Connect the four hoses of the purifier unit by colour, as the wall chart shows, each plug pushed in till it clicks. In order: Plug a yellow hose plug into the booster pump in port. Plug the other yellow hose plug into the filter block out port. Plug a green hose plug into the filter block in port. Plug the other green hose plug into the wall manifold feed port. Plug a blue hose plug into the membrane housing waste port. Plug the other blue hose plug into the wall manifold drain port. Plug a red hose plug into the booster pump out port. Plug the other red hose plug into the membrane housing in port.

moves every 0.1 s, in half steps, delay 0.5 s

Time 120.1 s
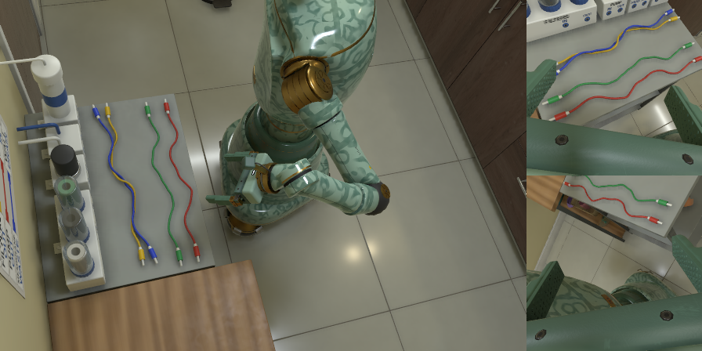C563 R501797522485568428421536550110e502801620 L517812394425562523533505594110e615822392

hold
R502492501e503490502 L502492501
R503478499e510472506 L503478499e501482498
R504460500e518452509 L504462500e503466495
R504450500e520442510 L504450500e501456491
R502448501e517444506 L502448501e499456490
R497454501e517448506 L497454501e498456492
R497466501e519458507 L496466500e502462497
R498484499e512474507 L498484499
R500496500e503492502
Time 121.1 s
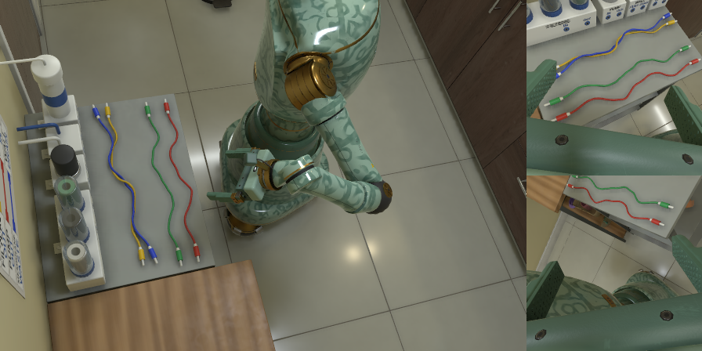C563 R502789522485568428421536550110e505792621 L518805394425562523533505594110e615815391

hold
hold
hold
hold
B500504502
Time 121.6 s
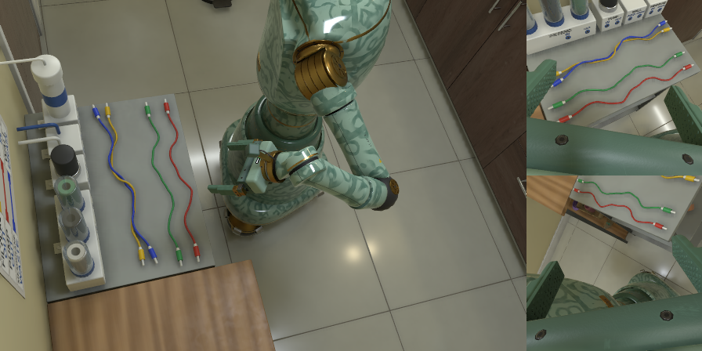C563 R501783522485568428421536550110e509784623 L518798394425562523533505594110e615808390

B502513507
B503523512
B504532517
B504540521
B505547524
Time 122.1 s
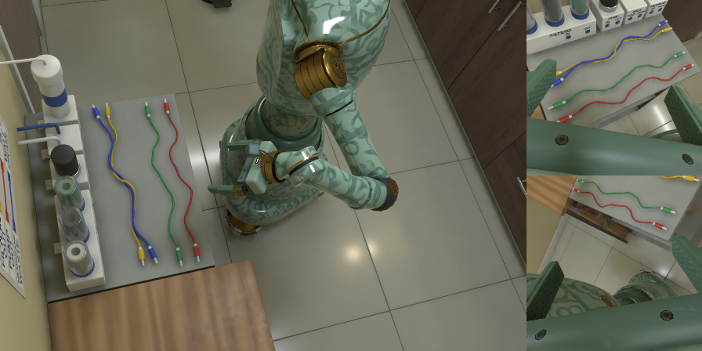C563 R501782522485568428421536550110e508784622 L518797394425562523533505594110e616808389

B506550526
B506553528
B505552528
B505549526
B505544523
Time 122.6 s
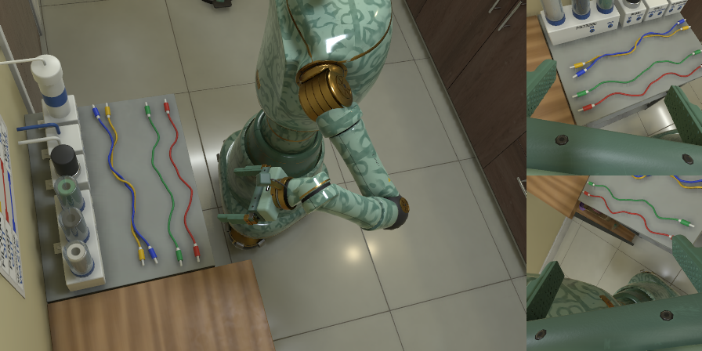C563 R500782501490568427418536545110e502784605 L524797374424562518528505596110e621808378

B505537519
B503527514
B502518509
hold
hold
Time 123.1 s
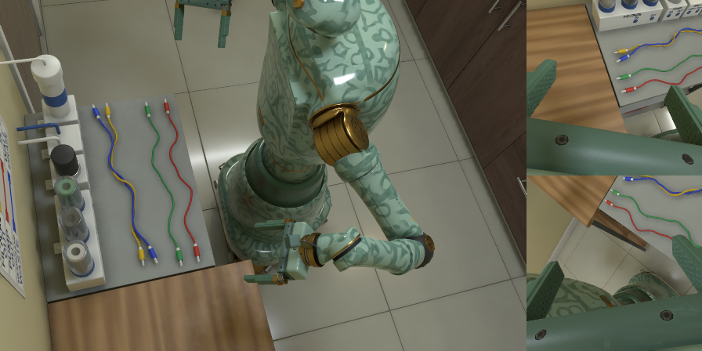C563 R502782465497568427414536537110e493784569 L537798342422562511518505598110e633808355

hold
hold
hold
R472522515506500500460 L465498508510512495460
R443546535510498498500 L424498520521526489500
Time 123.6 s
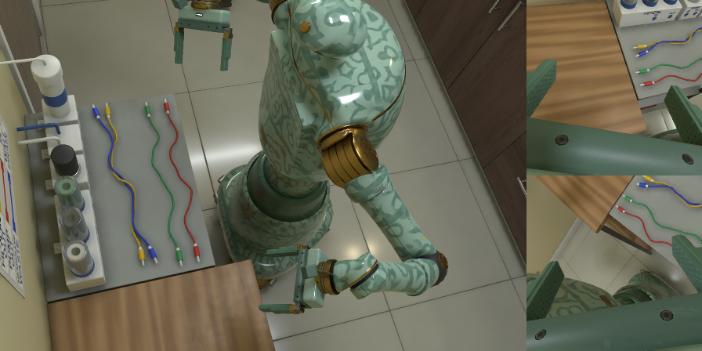C563 R503782452499568427413536534110e490784552 L543798329422562508514505599110e640808344

R426568554510498495500 L391504527531532488500
R428580567 L378512532538532491500
R438584576496502496500 L377522536544526503500
R448584580487506493500 L383530536549516512500
R446586573476514494500 L393538527552496518500e448470474
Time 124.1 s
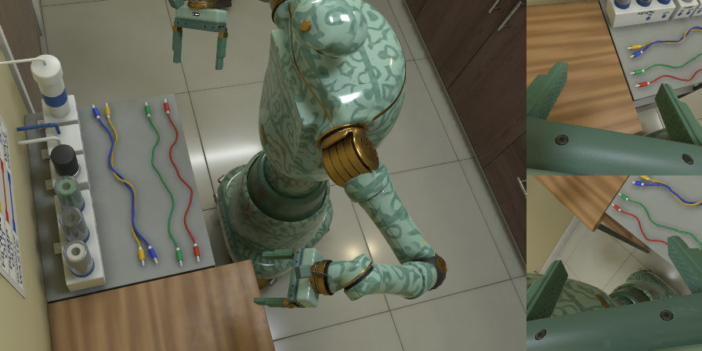C563 R499785454500570428413535534087e491784554 L538797331424563516521500598075e638806342

R441582557466522496500 L409542516549478518500
R443578538463536499500 L431546510545464517500
R446572521466548501500 L452546508540454513500
R455562513470552505500 L470546505536450511500
R461556513473554508500 L479548502534448513500
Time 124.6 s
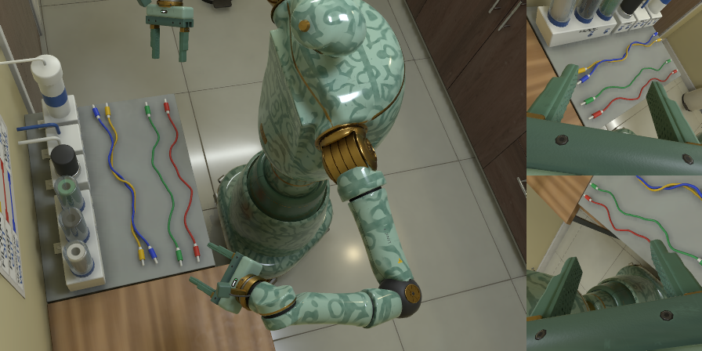C563 R481810475501565424416542534070e517789578 L504804341431546556542462583070e613790321

R468550514473554508500 L480554504533448511500
R472546515472554510500 L480560504533448509500
R474550517472554510500 L482570505531448504500
R474550517472554507500 L482578505533448500500
R469552513476556505500 L481584509534450490500e464562521
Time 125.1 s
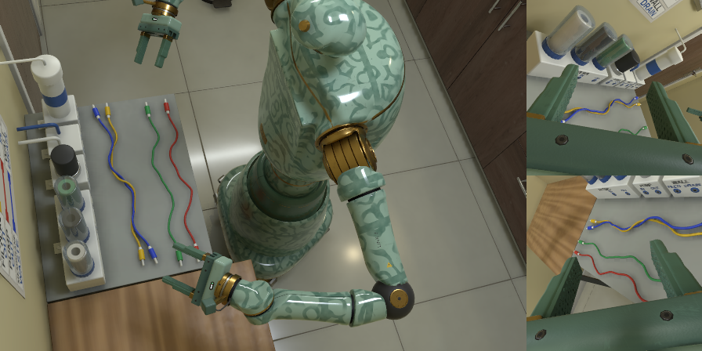C563 R469828481471542414429551549070e527785583 L492816343411521540520440577070e613795323

R464556510479558502500e504610460 L479590514532452480500e453560522
R460558502488558495500 L478586518524458468500e440552518
R459554495497558489500 L477578522518464457500e427550520
R457550488506554481500 L480566528512468451500
R457544479513552474500 L481558532508472447500
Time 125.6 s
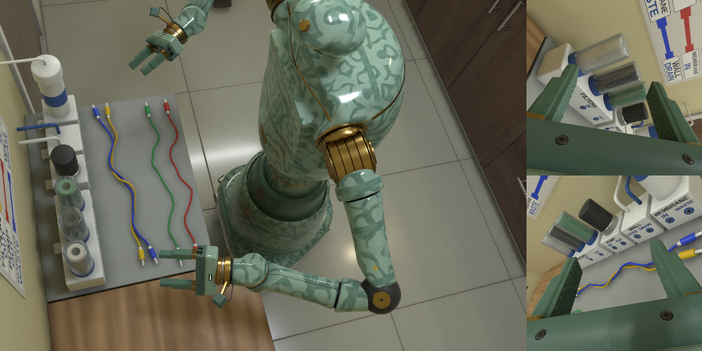C563 R460842486427518435456561566070e530801581 L486835344401512496488418556070e610815330

R458536475517546470500e480594392 L486550533502474445500
R464530472520544467500e478584379 L487544534496476445500
R468524473523542467500 L490538537492474447500
R472518471524540468500 L493536540488472448500
R476518470526540466500 L495532544481472450500
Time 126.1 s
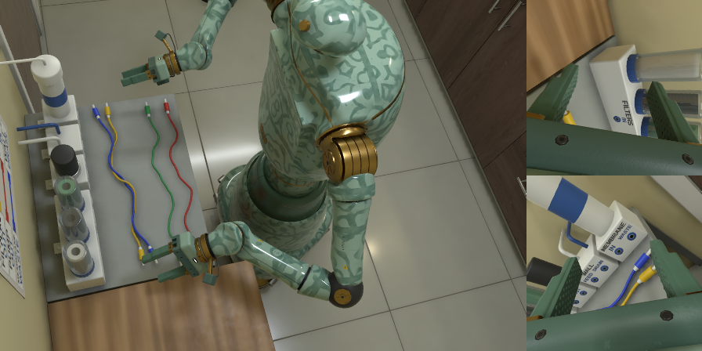C563 R449857486406528479501561579070e528828563 L480855350418548468443425532070e590830337

R482520470526540466500 L499528545476472453500
R479516470526540466500 L505522545473470456500
R472510471526538469500 L509518546471470457500
R475502471520532475500 L510510542475476466500
R482496472513522482500 L510504534479484475500
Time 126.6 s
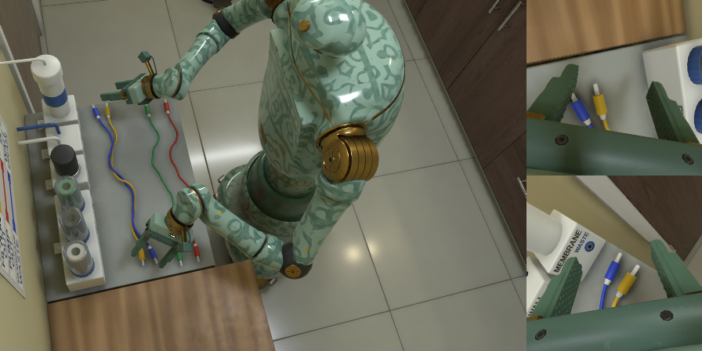C563 R441866481420555524548534581070e522845529 L477865360459575447409463518070e564843362

R492490479508510491500 L509500517487492488500
R498492490501504499500 L506500505
hold
hold
hold
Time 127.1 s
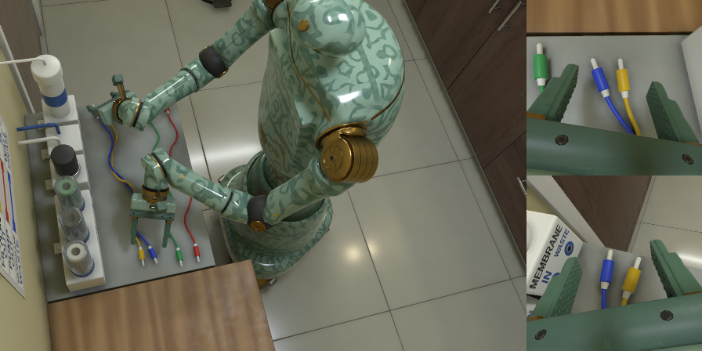C563 R435870476447563556574503567070e515842501 L478869371495569427400496503070e549844387

hold
R500496497
L501498499
hold
L501500499
hold
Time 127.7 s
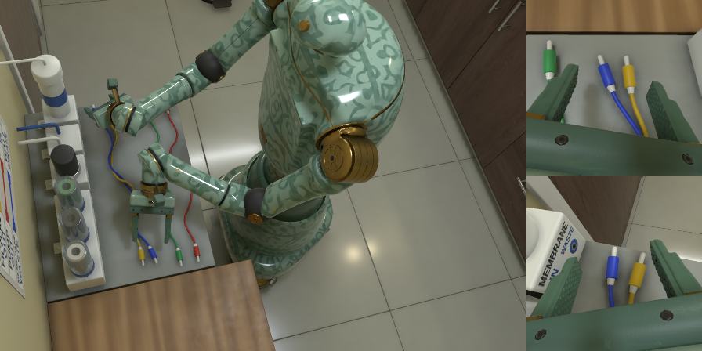C563 R435869475450563559576500565070e512839494 L479869372499566425400500501070e547843392

hold
R490524499500500500460 L502504489500486500460
R479550499500500500460 L505510477501472499460
R482550499500500500460 L505514477501466499460
R492534500 L505516483500468500487
R500520500 L507516487500468500500
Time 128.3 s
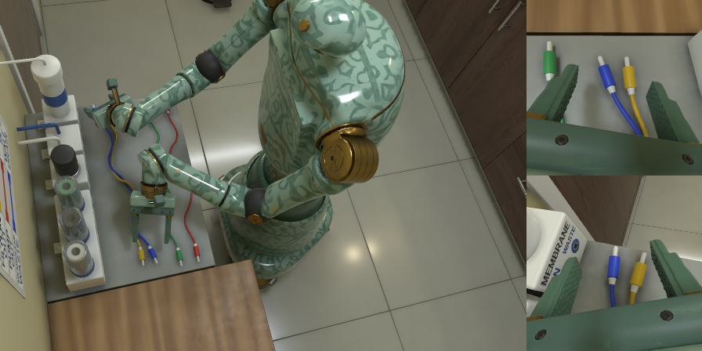C563 R435869474450563559576500565070e512839494 L479869372499566425400500501070e548843391

R503520500 L507520490500472500500
R500520500496500499471 L501524493500482500500
R501514499 L498526496
L501520499
L503512500
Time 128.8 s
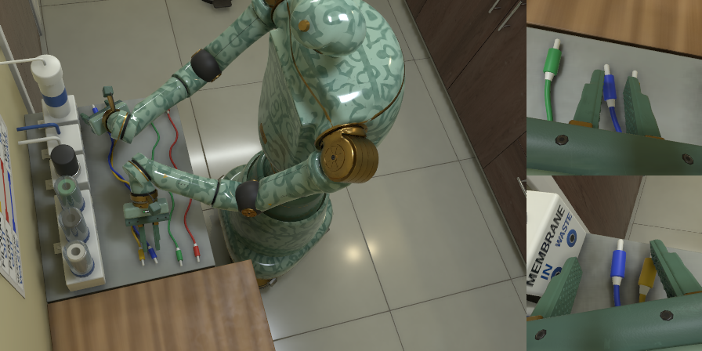C563 R432877474450562560576499565053e509836493 L480873367521566428404500473021e540839396

hold
L500502500
hold
R501498501500500500476 L500498500500500500479
L500498500
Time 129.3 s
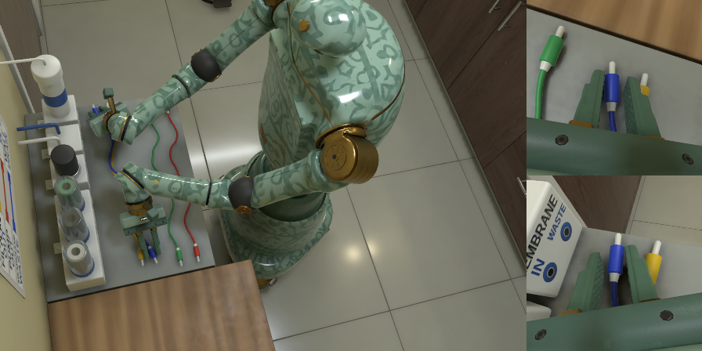C563 R432880474450564559576500565024e509836493 L481878366526566430406500465021e538837396

R500500500
hold
hold
hold
hold
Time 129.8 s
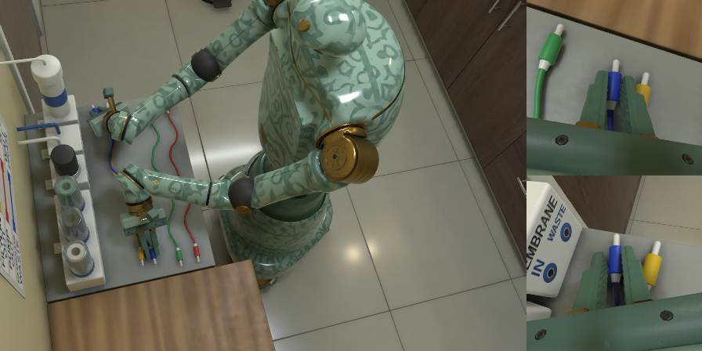C563 R432880474450564559576500565014e509836493 L480879365526566430406500465014e538836395

R503480500 L499484499
R508462500500504500500 L494466497500502500500
R523454505500512500500 L484456496500510500500
R539456508501520501500 L473456494500520500500
R551468509501526501500 L460468487500524500500
R558484510503528500500 L451482485500524500500
R560502509501526499500 L448502485500526500500
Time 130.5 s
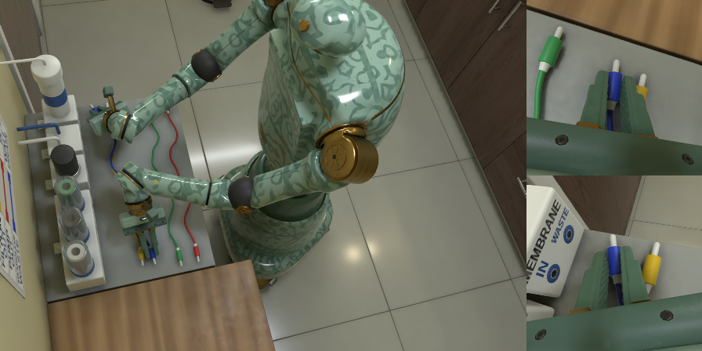C563 R432876474451564559577500564014e510837493 L480876365526566430406500466014e538836396

R558520510501526499500 L450520486499526501500
R550536508501524499500 L460538490501522501500
R536544506501520499500 L473544494501516501500
R520538502500512500500 L487538496501510501500e495492485
R507526501 L496526499
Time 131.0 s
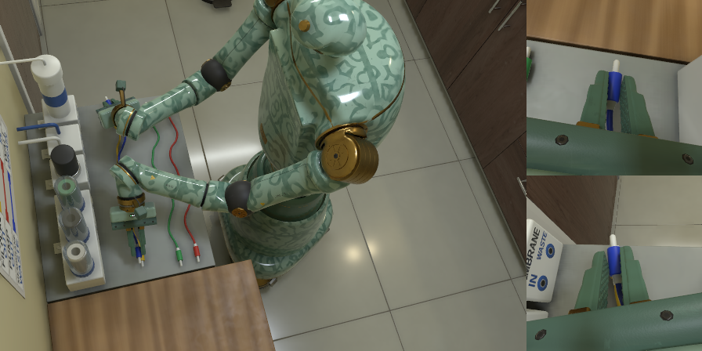C563 R445870476464564568588500547014e519841487 L469869362512566426401501485014e534833390

R503512500 L500512500
hold
hold
hold
R501500501500500500514 L503500500500500500514
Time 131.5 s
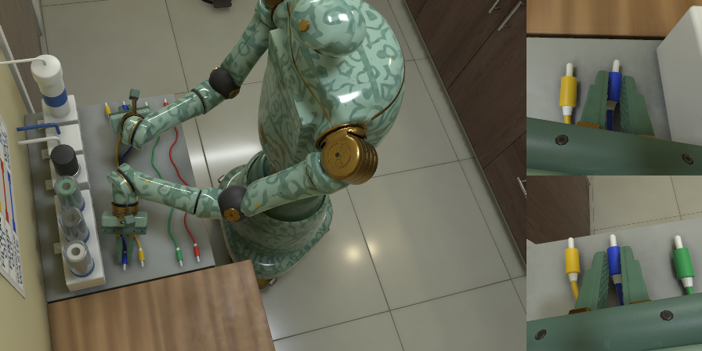C563 R453879477474564573594500534014e523842483 L462878360502566425400501498014e531829386

hold
hold
L500498500
R499488499500498500500 L500492500
R496470499500496500500 L501478501
R491460498500488500528 L509466505500504500528
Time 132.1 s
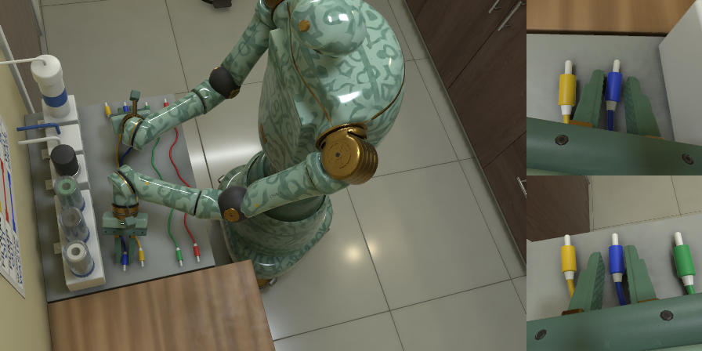C563 R453879478474564573594500534028e523842484 L463879360502566425400501498028e531829386

R484462494500478500500 L515458511499512501500
R476468491500470500500e487508537 L525460517499518501500
R467474489500466500500 L535466524497520500500
R464484489500468500500 L541478527497518500500
R463492487499472499500 L538488527497514500500
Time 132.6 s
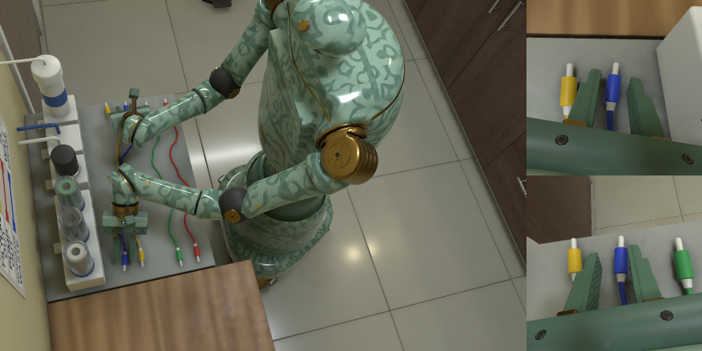C563 R452874477471564571593500538032e523842484 L463875361501566425400500499042e533831385

R471496490499480499500 L529496519499508499500
R487500496499490501500
L503500503500500500500
hold
R503498500500500500500
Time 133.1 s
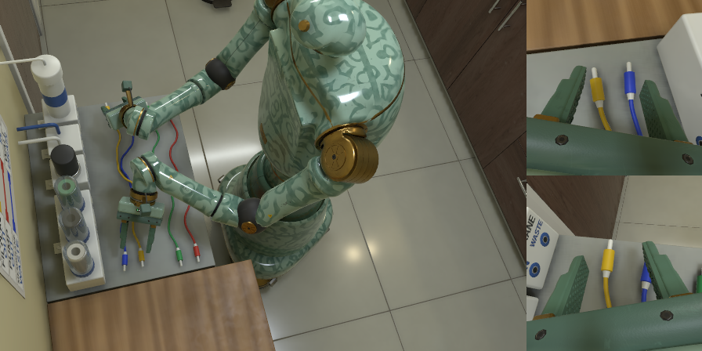C563 R443869474453564560579499562056e518843493 L471868367488565425401499515056e545841383

hold
R499502501500500500483 L500504497500500500483
R493520510 L499520486
R488538516 L498538476
R489544515 L498546479
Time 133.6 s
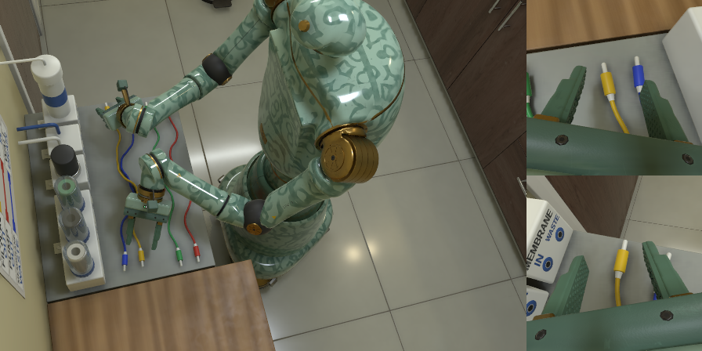C563 R442869474450565558576500565056e517842495 L473868368487565425401500516056e547842383

R495540509 L498542487500500500500
R499528504499500499500 L501528496
R501516501 L501514499
R501506499 L501506501
hold
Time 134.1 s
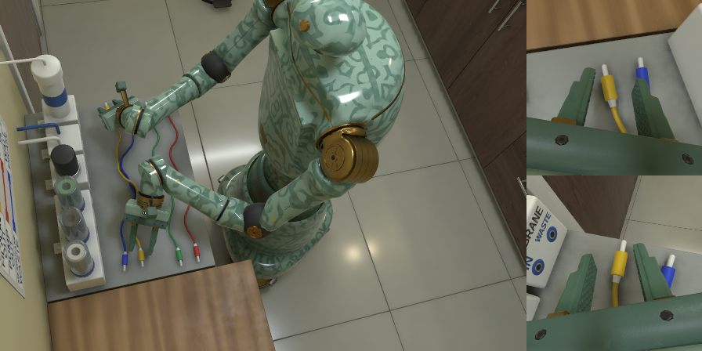C563 R440876476450564558576500565039e516842497 L472875365488565425401500516039e547841379

hold
R501500501500500500461 L500500500500500500461
hold
hold
R500498500
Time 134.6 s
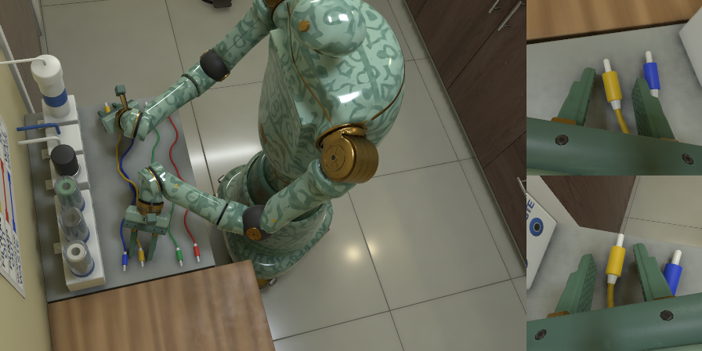C563 R440880476451565558576500565039e516842498 L472879364487565425401500516039e547841379

hold
hold
hold
hold
R500476497500494500500 L499476504500508500500
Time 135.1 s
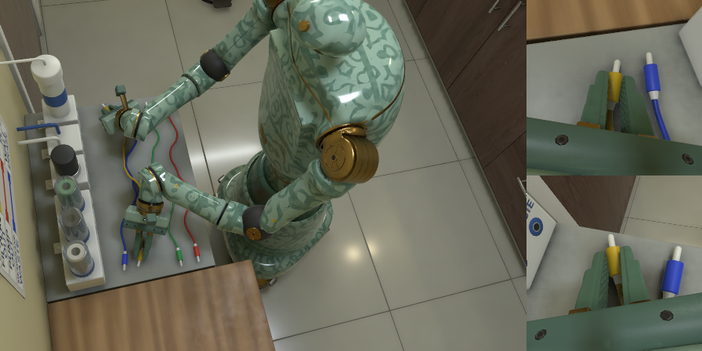C563 R440880477451565558576500565014e516842498 L472879364487565425401500516013e547841379

R500452494500486500500 L496452507500516500500
R501438487500476500500 L491440513500524500500e507496474
R501440482500470500500 L487442520500530500500
R502446474500466500500 L481448529500534500500
R502454469500466500500 L479456535500536500500
R504460463501466501500 L476464541500536500500
R504466460500466500500 L475472545501534499500
R505474459500466500500 L472478548501534499500
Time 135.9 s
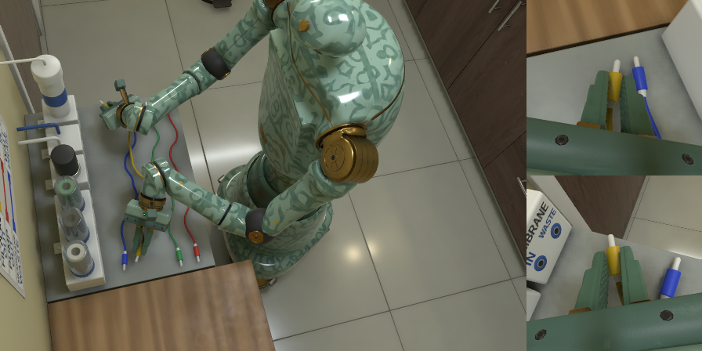C563 R439870474444565551567500574014e516843502 L471870366477565428405500530013e548841374

R504480457500466500500 L471484549501536499500
R505488456500466500500 L472494551501536501500
R505494456499466499500e477486528 L471502552503536500500
R505500456499464499500e477484531 L469508551503536500500
R503506459499464499500 L472514548503536500500
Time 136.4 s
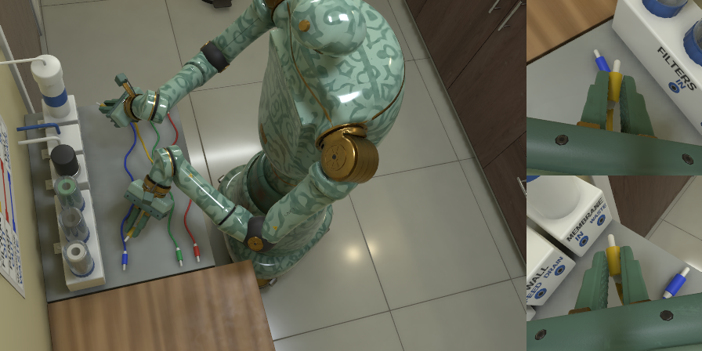C563 R440859465431565531541499591014e514843508 L464860377457566438419501558013e546838370

R504510460499466499500 L473522543501534501500
R504516463499466499500 L475530539503536500500
R500522467499466499500 L476536532503536500500
R498526473500466500500 L477540525503534500500
R495526482500474500500 L482540516500524500500
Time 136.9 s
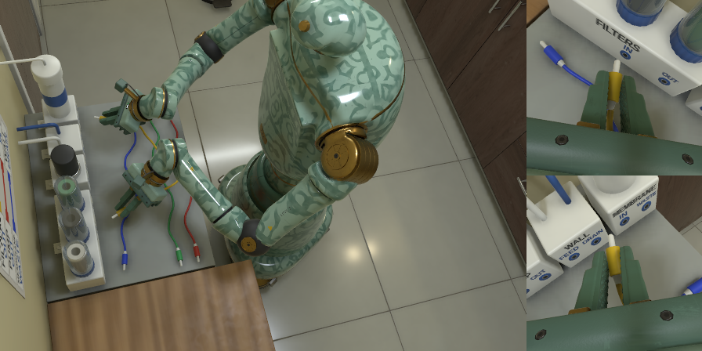C563 R441858454425566511513499599014e510840513 L457859389441566454439501579013e543834366

R495526490499484499500 L488538508500514500500
R498516496 L494522503
hold
L501500499
hold
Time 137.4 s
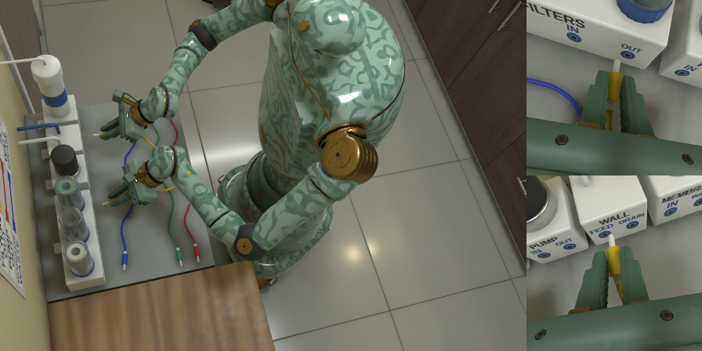C563 R441862445426566487482499598014e506836520 L450868398430567476467500594013e541829361

hold
hold
R500500500 L501498501
hold
hold
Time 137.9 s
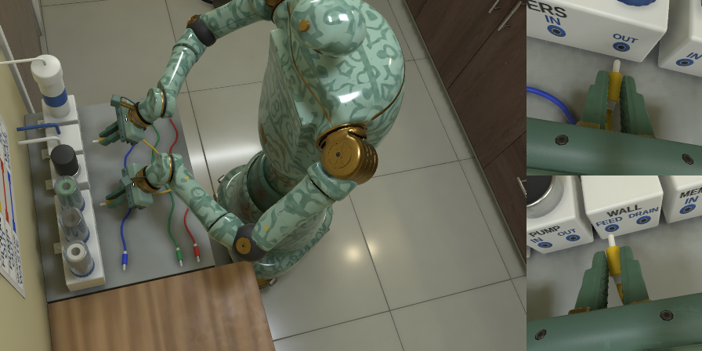C563 R441866444428567481475500597014e505835522 L448873399429567480473500596013e540829361

R501498501
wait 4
L489502500
L479506499501500499500
R500500500 L477504498
L481500496
L483498495
L481496494
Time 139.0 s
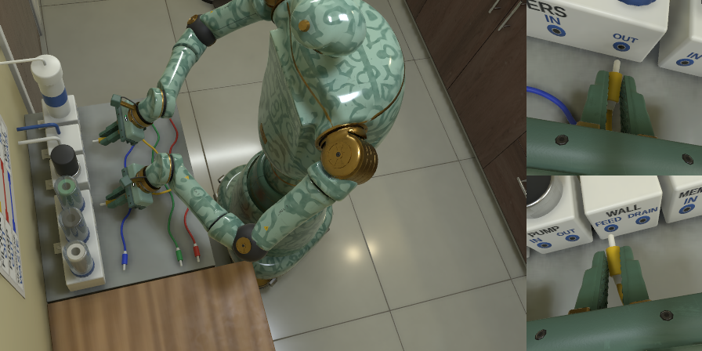C563 R441866444428567482475500597014e505835522 L448873399429567480473500596013e540829361

L479496494
L476498494
L477498495500500503500
L476498494
L476498494
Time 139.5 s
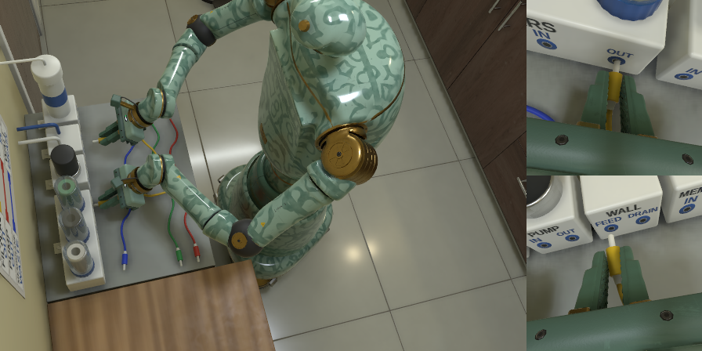C563 R441866444428566482475500597014e505835522 L443874398429568480473500596013e537827364

hold
hold
hold
L493496499
L501496501
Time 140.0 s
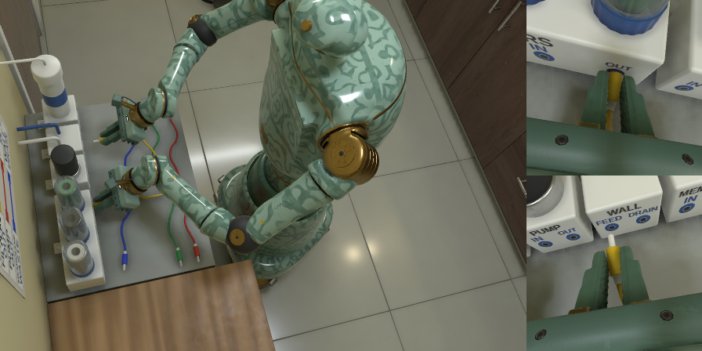C563 R441866444427566482475500597014e505835522 L440874398430569480473500596014e535826365

L503496503
L503496503500500503520
hold
hold
hold
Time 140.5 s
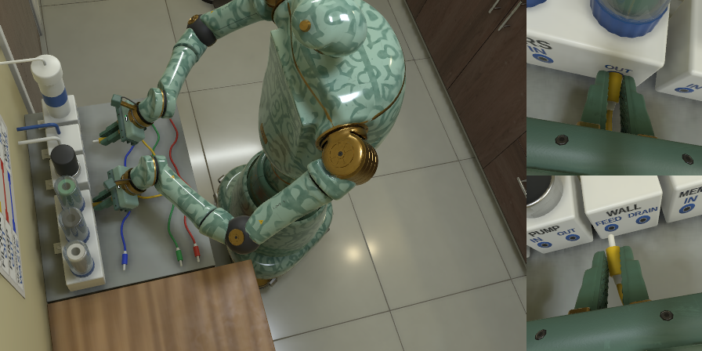C563 R440866444428567482475500597014e505835522 L440874398430568480473500596013e535826365

L501496499
L506478500
L514458499e501490482
L542446490499490501500e515498473
L570444475499480501523
L588454461499478501500
